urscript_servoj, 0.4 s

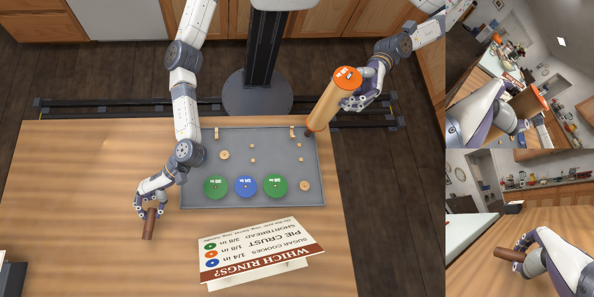R joints 57 24 -37 47 -14 -64 127, 810 -455 63, 73 -13 -67, -6 -99 13, 20, tips 15 28 124, 24 62 125, 6 64 125, -10 41 57, -22 41 51. L joints 57 58 -60 124 16 -19 149, 548 63 286, 16 -99 0, -99 -16 0, 52, tips 16 -15 124, 24 -82 125, 7 -82 126, -10 -43 56, -22 -42 51. Torso joints 702. Base. Camera 920 -243 880, -35 1 -94, 3 100 0
servoj([1.0019, 0.4209, -0.6513, 0.8159, -0.2531, -1.1233, 2.2131]) # right
rq_move(201) # right
set_thumb([0.015, 0.028, 0.124]) # right
set_index([0.024, 0.062, 0.125]) # right
set_middle([0.006, 0.064, 0.125]) # right
set_ring([-0.010, 0.041, 0.057]) # right
set_little([-0.022, 0.041, 0.051]) # right
servoj([0.9871, 1.0064, -1.0539, 2.1569, 0.2721, -0.3320, 2.5961]) # left
rq_move(116) # left
set_thumb([0.016, -0.015, 0.124]) # left
set_index([0.024, -0.082, 0.125]) # left
set_middle([0.007, -0.082, 0.126]) # left
set_ring([-0.010, -0.043, 0.056]) # left
set_little([-0.022, -0.042, 0.051]) # left
set_torso([0.702])
set_base([0.000, 0.000, 0.0000])

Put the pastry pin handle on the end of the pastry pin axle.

servoj([0.9203, 0.5239, -0.7015, 1.2142, -0.2198, -1.2726, 1.9556]) # right
rq_move(239) # right
set_thumb([0.018, 0.050, 0.117]) # right
set_index([0.022, 0.050, 0.122]) # right
set_middle([0.006, 0.053, 0.121]) # right
set_ring([-0.011, 0.042, 0.056]) # right
set_little([-0.021, 0.041, 0.051]) # right
servoj([0.9857, 1.0057, -1.0565, 2.1543, 0.2730, -0.3322, 2.5958]) # left
rq_move(154) # left
set_thumb([0.017, -0.055, 0.111]) # left
set_index([0.022, -0.061, 0.121]) # left
set_middle([0.007, -0.060, 0.120]) # left
set_ring([-0.011, -0.042, 0.056]) # left
set_base([0.000, 0.000, -0.0001])
